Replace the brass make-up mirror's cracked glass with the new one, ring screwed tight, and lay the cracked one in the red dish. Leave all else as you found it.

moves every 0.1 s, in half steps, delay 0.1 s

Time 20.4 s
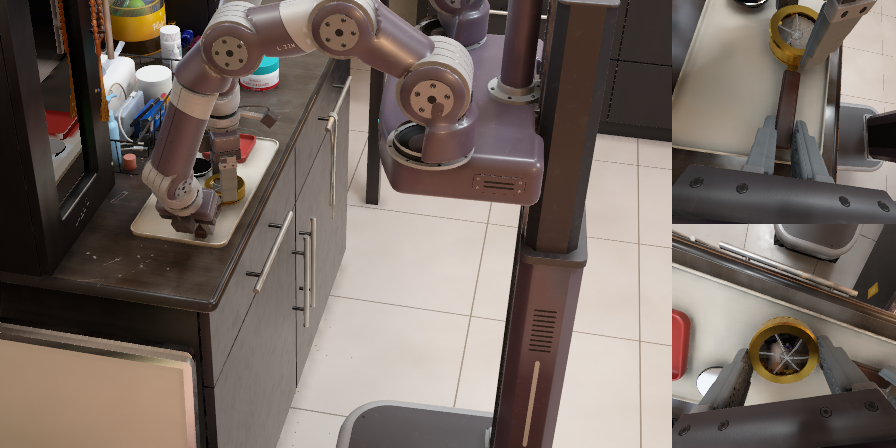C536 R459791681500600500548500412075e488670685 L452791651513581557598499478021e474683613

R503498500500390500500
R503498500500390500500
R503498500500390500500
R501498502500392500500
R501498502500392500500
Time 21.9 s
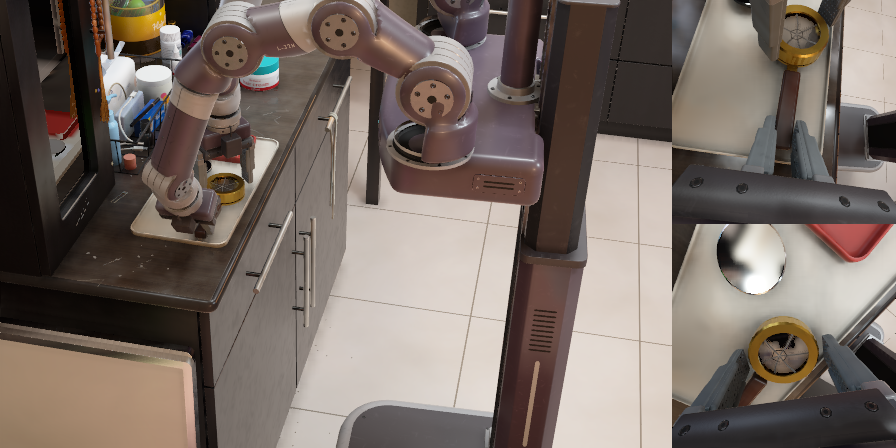C536 R459791681500600500584500554085e488670685 L451791651513581557598499478021e474683613

R500496500500568500500
R503496500500598500500
R503496500500606500500
R503496500500608500500
R500496500500606500500
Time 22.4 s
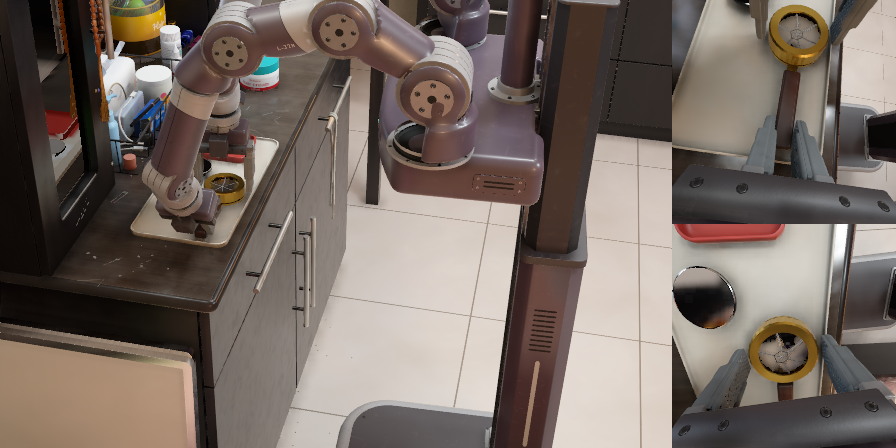C536 R459790681500600500596500471083e489670685 L451791651513581557598499478021e474683613

R500496500500606500500
R503496500500608500500
R503496500500608500500
R500496500500606500500
R500496500500606500500
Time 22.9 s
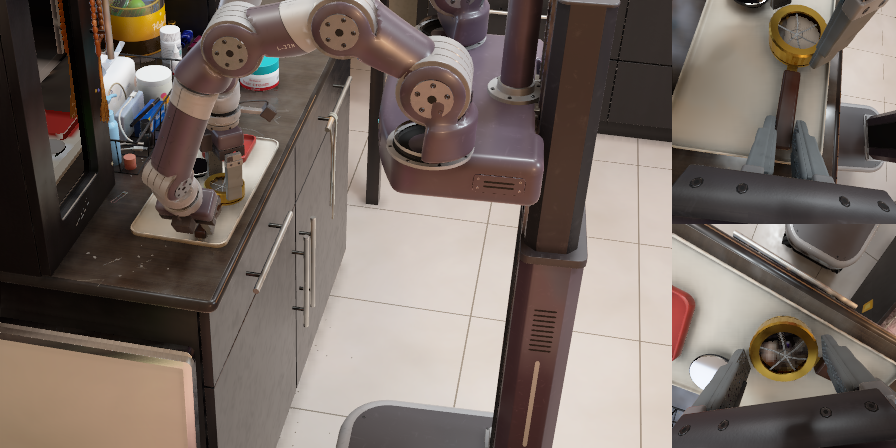C536 R459790681500600500526500403083e489669685 L451791651513581557598499478021e474683613

R503496500500608500500
R503498500500608500500
R503498500500608500500
R503500500500608500500
R501500502501608502500
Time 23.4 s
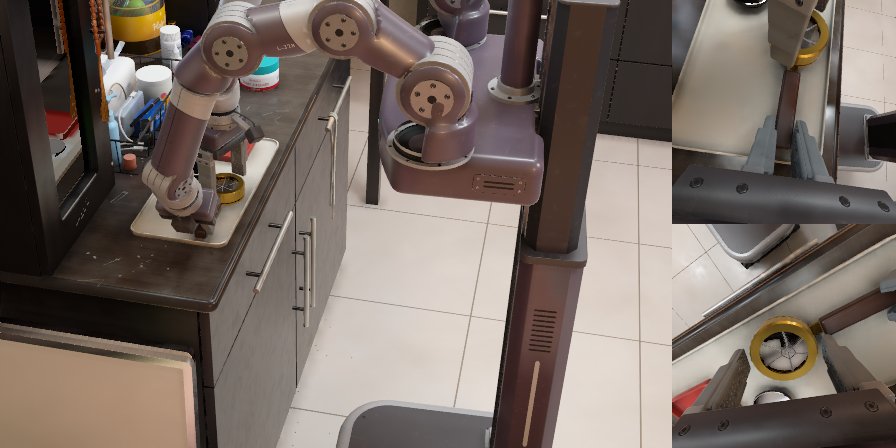C536 R459789681500600500431500428083e489669685 L451791651513581557598499478021e474683613

R501500502501606502500
R502500499500606500500
R502502499500608500500
R503502500500606500500
R503500500500606500500
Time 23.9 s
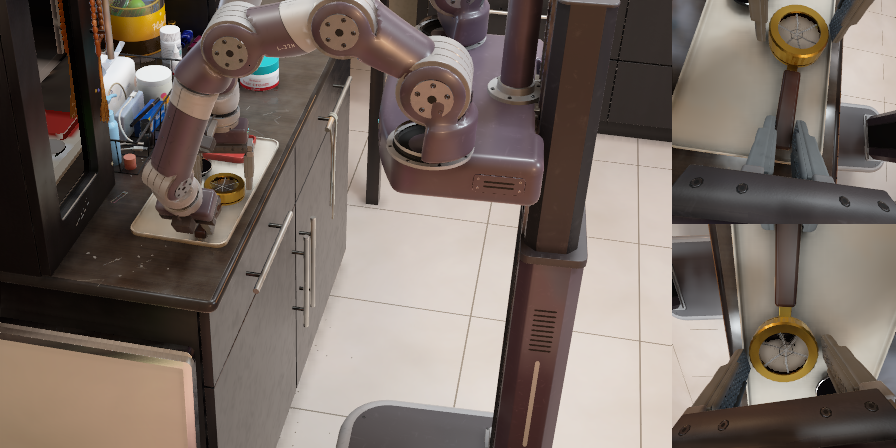C536 R459790681500600500402500521083e489670685 L451791651513581557598499478021e474683613

R503500500501608502500
R503500500501596502500
R503500500500574500500
R501500502500550500500
R501500502500532500500
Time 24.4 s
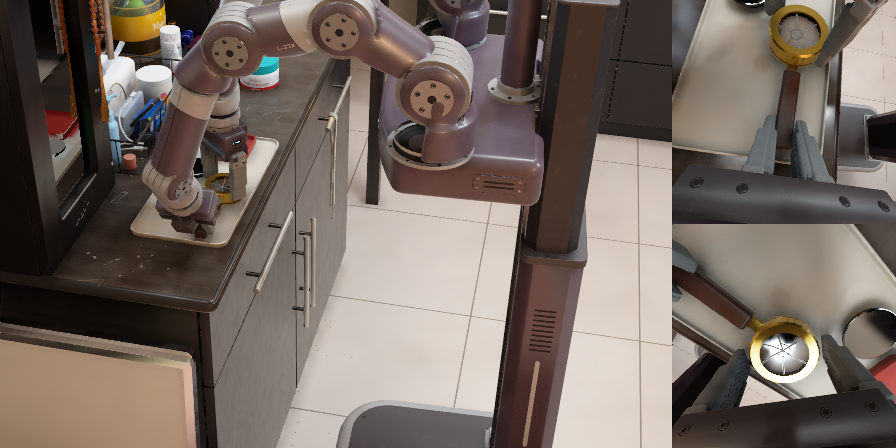C536 R459791681500600500446500584083e489670685 L451791651513581557598499478021e474683613

R502498499500516500500
R502498499501506502500
hold
hold
R501498502500498500460
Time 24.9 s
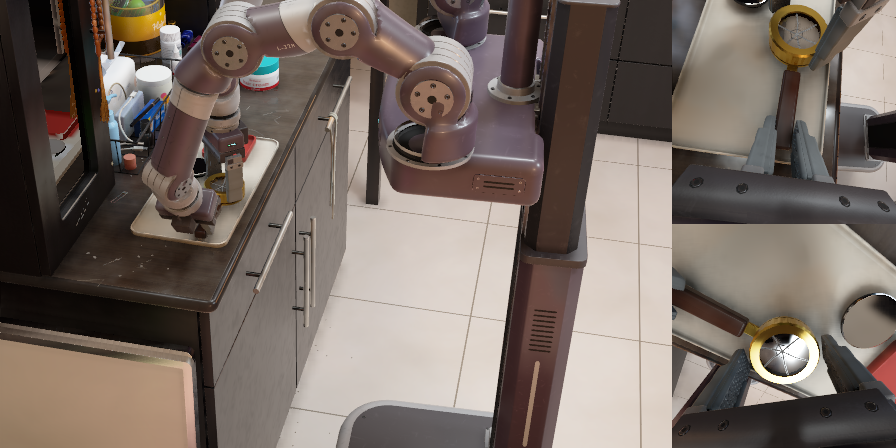C536 R459791681500600501453499588083e489670685 L451791651513581557598500478021e474683613

R501498502500500500460
R503498500500500500490
R503498500500500500490
R503498500500476500490
R503498500500432500500
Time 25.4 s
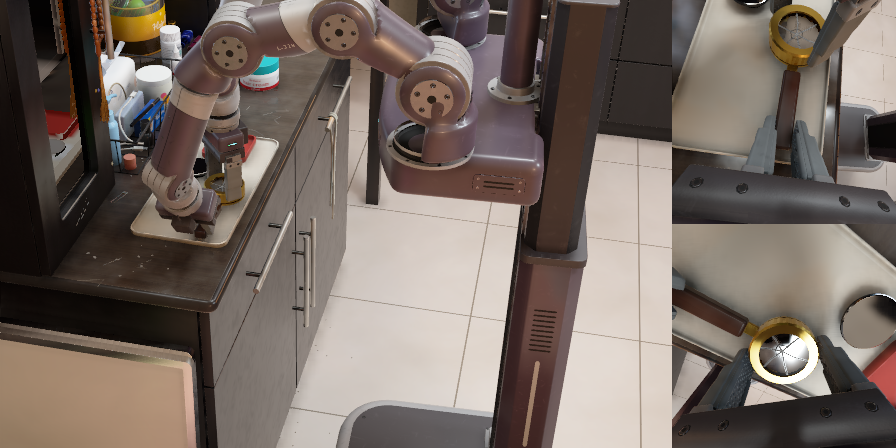C536 R459791681500600501446499584075e489670685 L451791651513581557598499478021e474683613

R503498500499404498500
R503498500499396498500
R503498500500394500500
R503498500500394500500
R501498502499394498500
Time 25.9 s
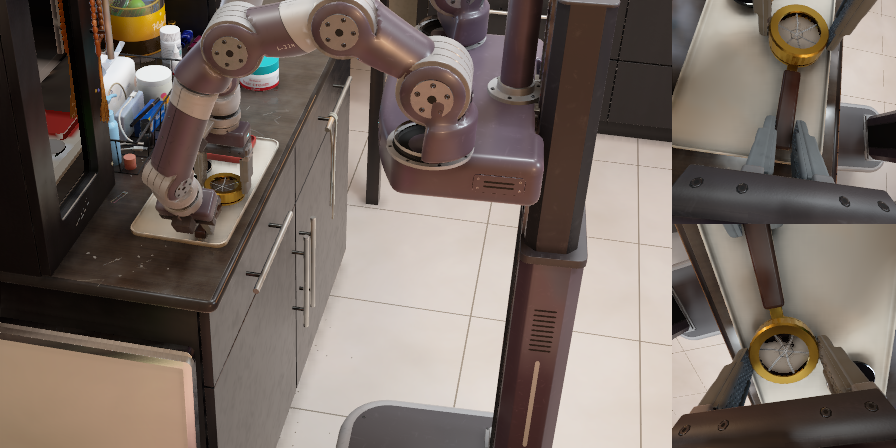C536 R459791681499600500400499502075e489670685 L451791651513581557598499478021e474683613

R501498502499396498500
R503498500500394500500
R503498500500394500500
R503496500499394498500
R501496502502394499500
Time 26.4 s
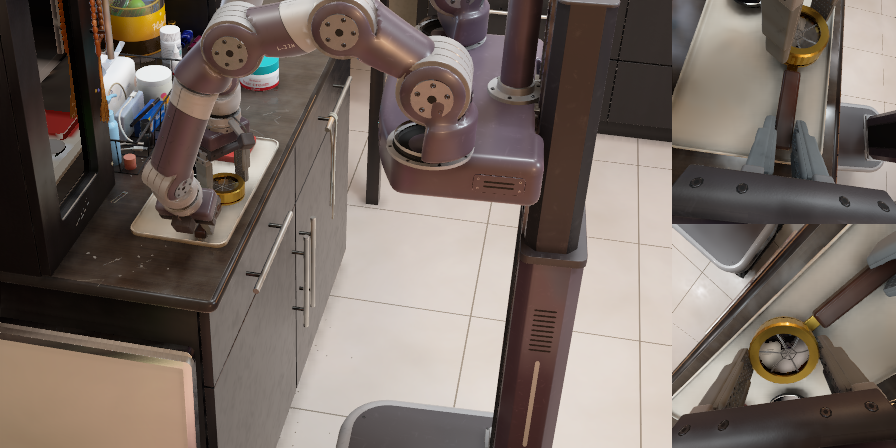C536 R459791681500600500445499417075e489670685 L452791651514581557598499478021e474683613

R500494500500396500500
R502494499500394500500
R503494500500394500500
R503494500500394500500
R502494499500394500500
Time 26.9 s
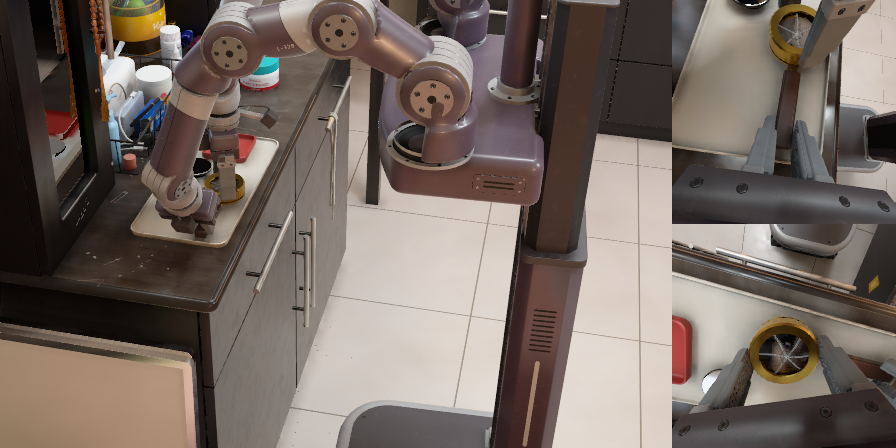C536 R459790681500600500542500409075e489670685 L451791651514580558598499478021e474683613

R500494500500396500500
R500494500500418500500 L501500502498500501500
R503496500500460500500 L501498502
hold
hold
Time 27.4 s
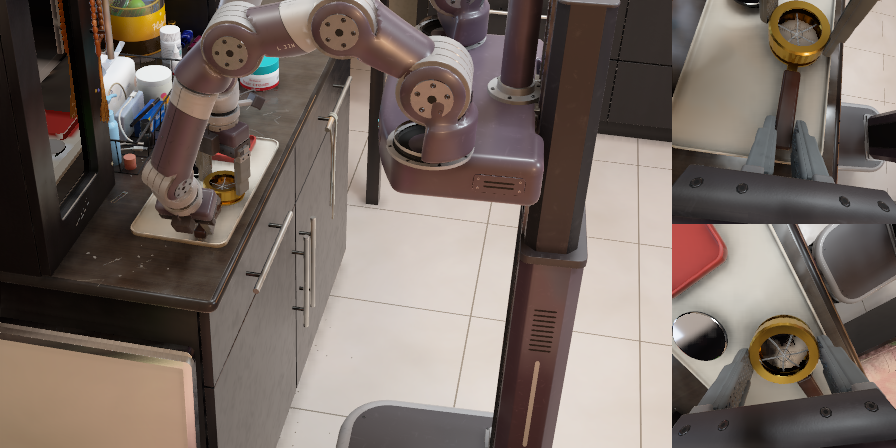C536 R459789681500600500584500446075e489669685 L451791651513581557598500478021e474683613

R503490500
R503482500
R503478500
R500476500
R492480496500510500500
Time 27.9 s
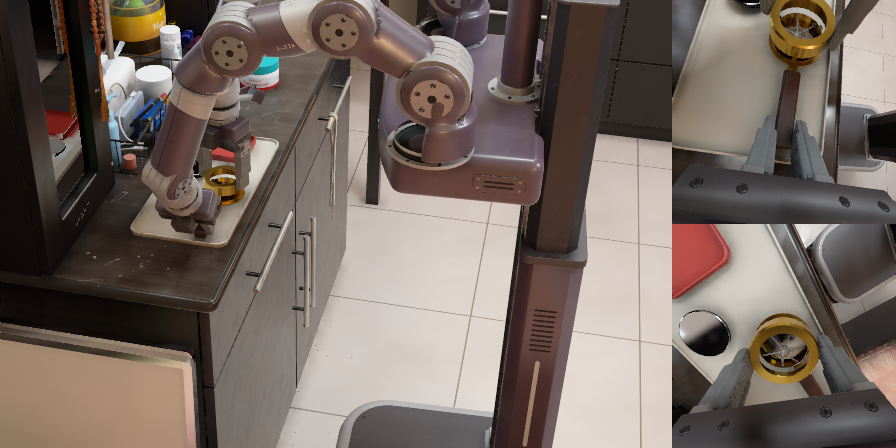C536 R459785681500600500584500446075e490666685 L451791651513581557598500478021e474683613

R480486490500520500500
R461494482500526500500
R444498477498532501500
R438504475498534501500
R440510475501532502500
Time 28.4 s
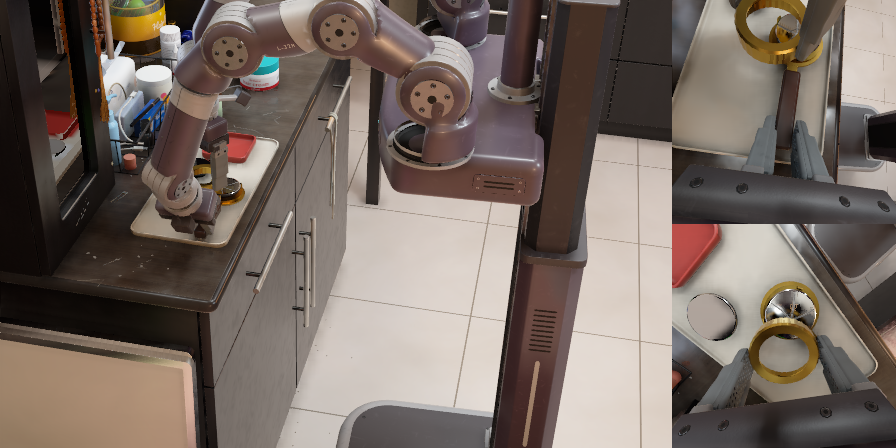C536 R447784676501600500567499426075e488671683 L451791651513581557598500478021e474683613

R454514480501530502500
R472516486500524503500
R488522494498512501500
R497526500498504501500
R501524502
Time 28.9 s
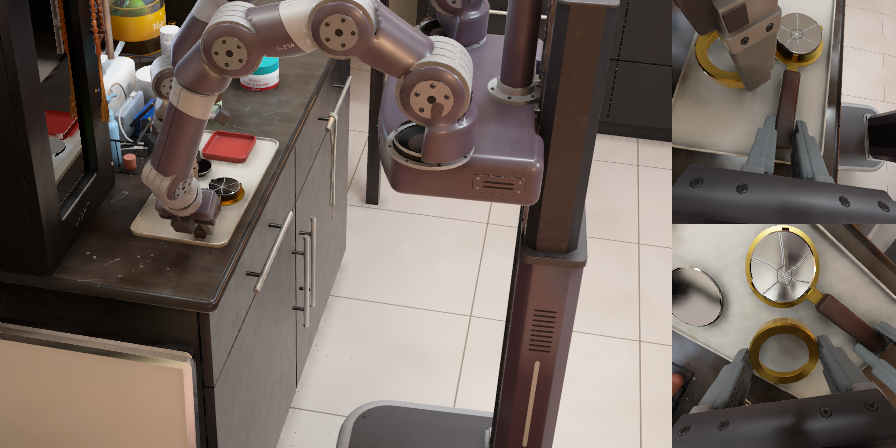C536 R439790673500600500554500416075e485681682 L451791651513581557598500478021e474683613

R504516502 L503498500
R503506500
hold
hold
R503500500500500500510
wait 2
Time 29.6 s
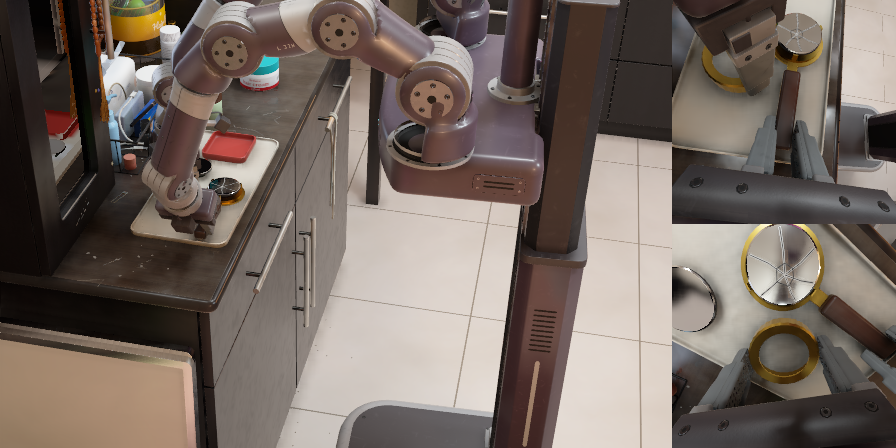C536 R439793673500600500554500416075e484683682 L451791651513581557598500478021e474683613

hold
hold
hold
R501494502
R501486502
R503478500
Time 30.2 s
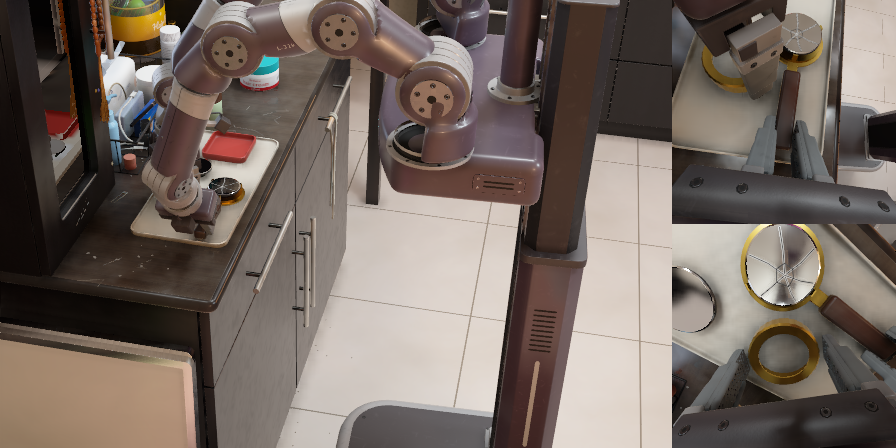C536 R439792673500600500554500416085e485682682 L451791651513581557598500478021e474683613

R503470500
R507472502498504504496
R514478505496508511500
R530482512495514516495
R547484519491518522500
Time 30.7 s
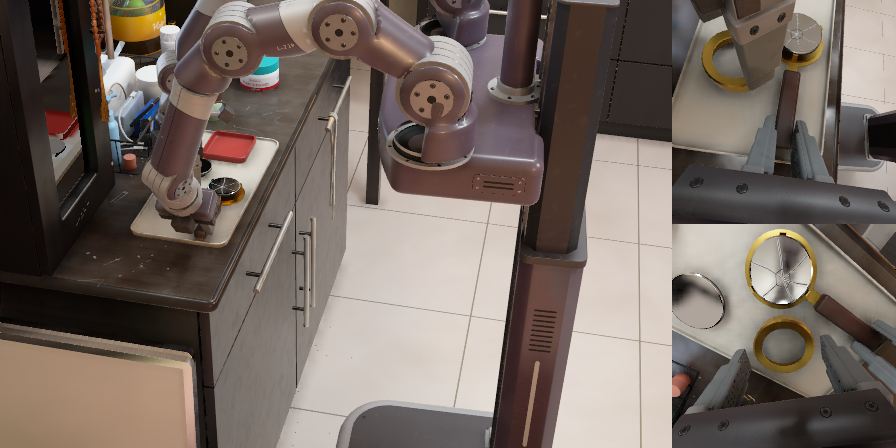C536 R441786674494600498550501413079e488672683 L451791651513581557598500478021e474683613

R554488521489518521500
R549492521491516517500
R541494521492516516500
R536496518494514515500
R533500513494514515497
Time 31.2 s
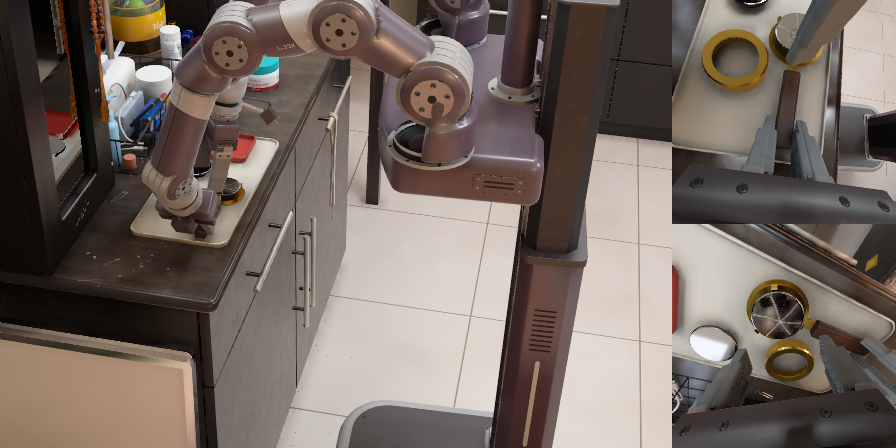C536 R453783679475597492535501406079e500666688 L451791651513581557598500478021e474683613

R526504510493510510500
R516504505496504505500
R508502501498502501500
hold
hold
